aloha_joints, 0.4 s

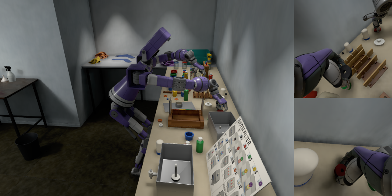R joints 120 19 -102 58 57 -76 92, 709 -179 16, 0 0 -100, 71 -71 0, 41, tips 15 19 124, 23 75 125, 6 75 125, -10 40 62. L joints 121 59 -76 110 72 -72 38, 560 205 153, 0 0 -100, -97 26 0, 40, tips 15 -20 124, 24 -75 125, 6 -74 125, -10 -43 56. Torso joints 343. Base. Camera 404 -1654 818, -16 89 -43, 99 16 -4
[2.104, 1.037, -1.331, 1.924, 1.250, -1.256, 0.655, 0.42, 0.015, -0.020, 0.124, 0.024, -0.075, 0.125, 0.006, -0.074, 0.125, -0.010, -0.043, 0.056, 2.094, 0.338, -1.776, 1.010, 0.996, -1.333, 1.602, 0.42, 0.015, 0.019, 0.124, 0.023, 0.075, 0.125, 0.006, 0.075, 0.125, -0.010, 0.040, 0.062, 0.343, 0.000, 0.000, 0.000]

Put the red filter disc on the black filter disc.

[2.104, 1.037, -1.330, 1.925, 1.250, -1.257, 0.656, 0.26, 0.016, -0.036, 0.121, 0.022, -0.066, 0.123, 0.006, -0.066, 0.123, -0.010, -0.043, 0.056, 2.121, 0.348, -1.762, 1.035, 1.004, -1.365, 1.593, 0.27, 0.016, 0.035, 0.121, 0.022, 0.067, 0.124, 0.006, 0.066, 0.123, -0.010, 0.041, 0.058, 0.343, 0.000, 0.000, 0.000]
